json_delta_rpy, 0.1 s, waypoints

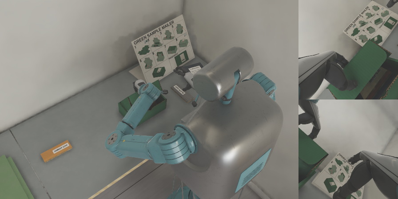R 453 -182 1016, 76 1 -65, 65 0 76, 96, tips 15 -12 123, 21 105 125, 4 107 125. L 521 36 992, 23 -4 -97, -95 20 -23, 45, tips 14 -17 124, 21 -78 125, 4 -77 124. Base. Camera -342 675 2181, 51 -41 -75, -62 -78 1

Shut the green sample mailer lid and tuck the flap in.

{"right": {"position": {"x": -2.0, "y": -8.6, "z": -2.5}, "rotation": {"roll": -0.1, "pitch": 0.5, "yaw": -0.4}, "thumb": {"thumb_x": 0.1, "thumb_y": -0.1, "thumb_z": 0.0}, "index": {"index_x": 0.2, "index_y": 1.8, "index_z": -1.1}, "middle": {"middle_x": 0.0, "middle_y": 0.2, "middle_z": 0.0}}, "left": {"position": {"x": -13.9, "y": 0.3, "z": -16.3}, "rotation": {"roll": -2.2, "pitch": -9.2, "yaw": 0.2}, "grip": 0.31, "thumb": {"thumb_x": 1.0, "thumb_y": -4.9, "thumb_z": -0.2}, "index": {"index_x": 0.0, "index_y": 6.0, "index_z": 0.0}, "middle": {"middle_x": 0.0, "middle_y": 0.2, "middle_z": -0.1}}, "base": {"forward": 0.1, "left": 0.4, "turn_left": 0.0}}
